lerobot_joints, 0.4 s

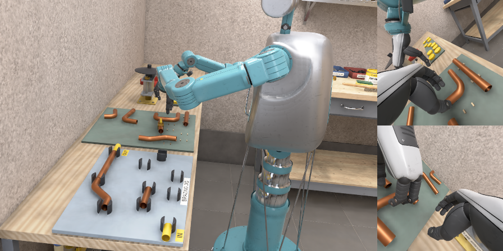R joints 55 23 -44 85 39 -71 14, 599 -122 90, 0 0 -100, 90 44 0, 42, tips 15 18 125, 24 75 126, 6 75 126. L joints 69 17 -71 76 73 -58 -20, 531 -14 71, 0 0 -100, -32 95 0, 36, tips 15 -22 124, 23 -72 125, 6 -73 126. Torso joints 317. Base. Camera -98 1451 634, 31 -87 -37, -93 -37 8
{"right_j1.pos": 54.8, "right_j2.pos": 22.6, "right_j3.pos": -44.2, "right_j4.pos": 84.9, "right_j5.pos": 39.0, "right_j6.pos": -71.2, "right_j7.pos": 13.6, "right_grip.pos": 44, "right_thumb_x.pos": 15.1, "right_thumb_y.pos": 18.1, "right_thumb_z.pos": 124.6, "right_index_x.pos": 24.1, "right_index_y.pos": 75.2, "right_index_z.pos": 126.0, "right_middle_x.pos": 6.1, "right_middle_y.pos": 75.5, "right_middle_z.pos": 125.6, "left_j1.pos": 68.7, "left_j2.pos": 16.6, "left_j3.pos": -70.6, "left_j4.pos": 76.3, "left_j5.pos": 73.4, "left_j6.pos": -58.1, "left_j7.pos": -20.4, "left_grip.pos": 37, "left_thumb_x.pos": 15.2, "left_thumb_y.pos": -21.6, "left_thumb_z.pos": 124.4, "left_index_x.pos": 23.5, "left_index_y.pos": -71.7, "left_index_z.pos": 125.3, "left_middle_x.pos": 6.2, "left_middle_y.pos": -72.7, "left_middle_z.pos": 125.5, "t1.pos": 317.4, "forward.pos": 0.0, "left.pos": 0.0, "turn_left.pos": 0.0}

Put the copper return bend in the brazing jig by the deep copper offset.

{"right_j1.pos": 54.8, "right_j2.pos": 22.6, "right_j3.pos": -44.2, "right_j4.pos": 84.9, "right_j5.pos": 39.0, "right_j6.pos": -71.2, "right_j7.pos": 13.6, "right_grip.pos": 44, "right_thumb_x.pos": 15.2, "right_thumb_y.pos": 17.9, "right_thumb_z.pos": 124.6, "right_index_x.pos": 24.0, "right_index_y.pos": 75.3, "right_index_z.pos": 126.0, "right_middle_x.pos": 6.0, "right_middle_y.pos": 75.9, "right_middle_z.pos": 125.6, "left_j1.pos": 65.0, "left_j2.pos": 14.6, "left_j3.pos": -71.2, "left_j4.pos": 70.3, "left_j5.pos": 72.6, "left_j6.pos": -53.9, "left_j7.pos": -25.0, "left_grip.pos": 26, "left_thumb_x.pos": 15.2, "left_thumb_y.pos": -27.6, "left_thumb_z.pos": 124.4, "left_index_x.pos": 23.5, "left_index_y.pos": -66.7, "left_index_z.pos": 125.3, "left_middle_x.pos": 6.2, "left_middle_y.pos": -67.7, "left_middle_z.pos": 125.5, "t1.pos": 317.4, "forward.pos": 0.0, "left.pos": 0.0, "turn_left.pos": 0.0}
